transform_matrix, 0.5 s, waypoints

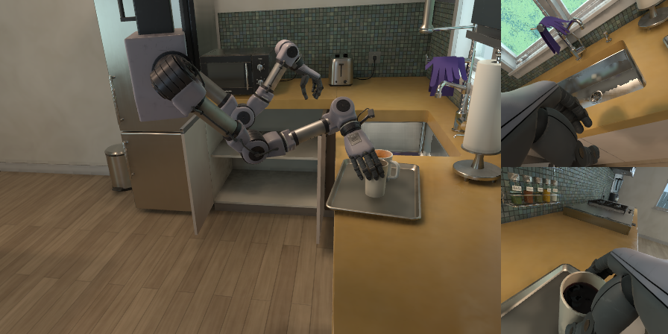R 622 -306 1009, 39 -17 -91, -23 -97 8, 56, tips 15 13 124, 24 84 125, 5 84 125, -13 75 121, -34 76 110. L 580 226 1125, 0 0 -100, -100 0 0, 27, tips 15 -26 124, 22 -68 126, 5 -67 125, -13 -68 122, -33 -68 109. Base. Camera 91 -1323 1528, 12 91 -41, 99 -16 -6
right matrix: 0.891 -0.235 0.387 0.622 -0.180 -0.968 -0.172 -0.306 0.416 0.083 -0.906 1.009; gripper: 0.056; thumb: 0.015 0.013 0.124; index: 0.024 0.084 0.125; middle: 0.005 0.084 0.125; ring: -0.013 0.075 0.121; little: -0.034 0.076 0.110
left matrix: 0.000 -1.000 0.000 0.580 -1.000 0.000 0.000 0.226 0.000 0.000 -1.000 1.125; gripper: 0.027; thumb: 0.015 -0.026 0.124; index: 0.022 -0.068 0.126; middle: 0.005 -0.067 0.125; ring: -0.013 -0.068 0.122; little: -0.033 -0.068 0.109
base: 0.000 0.000 0.000

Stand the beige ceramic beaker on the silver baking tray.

right matrix: 0.891 -0.234 0.389 0.622 -0.180 -0.969 -0.171 -0.307 0.417 0.082 -0.905 1.000; gripper: 0.041; thumb: 0.019 0.047 0.116; index: 0.022 0.064 0.122; middle: 0.005 0.072 0.123; ring: -0.013 0.072 0.121
left matrix: 0.000 -1.000 0.000 0.580 -1.000 0.000 0.000 0.226 0.000 0.000 -1.000 1.126; index: 0.022 -0.068 0.125; middle: 0.005 -0.068 0.125
